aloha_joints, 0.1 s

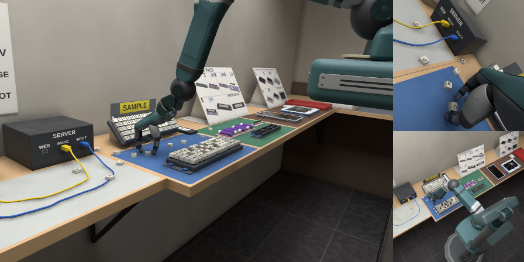R joints -14 64 99 -20 -8, 619 149 837, 3 -7 -100, 94 34 1, 17, tips 15 23 125, 15 68 126, 7 43 73. Torso joints 770. Camera -23 775 1138, 56 -79 -25, -80 -59 6
[-0.242, 1.108, 1.725, -0.349, -0.132, 0.18, 0.015, 0.023, 0.125, 0.015, 0.068, 0.126, 0.007, 0.043, 0.073, 0.770]

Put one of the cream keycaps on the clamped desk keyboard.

[-0.217, 1.113, 1.752, -0.396, 0.256, 0.17, 0.015, 0.025, 0.125, 0.015, 0.069, 0.126, 0.007, 0.043, 0.074, 0.770]
